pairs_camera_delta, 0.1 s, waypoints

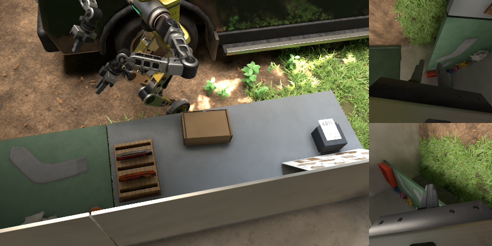R -545 -364 1533, -58 70 42, 57 -3 82, 0. L -402 -159 1438, -65 63 43, 19 68 -70, 31. Base. Camera 2146, 5 -50 -87

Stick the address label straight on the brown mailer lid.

R: rotation rx=-0.2 ry=-0.3 rz=+0.1 grip=+1 | L: position x=-5 y=+1 z=+34 | base forward=+0 left=+0 turn_left=+0.0
